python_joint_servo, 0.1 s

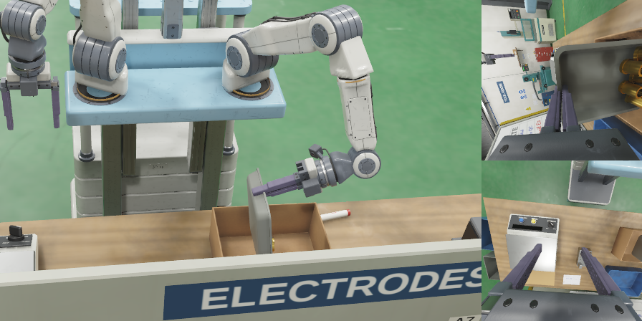R joints 27 -1 107 0 73 -27, 565 -332 408, 0 0 -100, 0 100 0, 80. L joints 26 44 110 57 83 -66, 649 141 251, -1 -94 -35, 0 35 -94, 2. Torso joints 791. Camera 1873 -247 1485, -72 20 -67, 18 98 10
right.servo_j([0.478, -0.013, 1.876, 0.001, 1.279, -0.479])
right.gripper.move(0.080)
left.servo_j([0.458, 0.772, 1.915, 1.000, 1.443, -1.159])
left.gripper.move(0.002)
torso.move(0.791)

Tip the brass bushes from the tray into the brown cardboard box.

right.servo_j([0.479, -0.014, 1.877, 0.000, 1.278, -0.480])
left.servo_j([0.564, 0.917, 1.779, 0.980, 1.660, -1.193])
left.gripper.move(0.000)
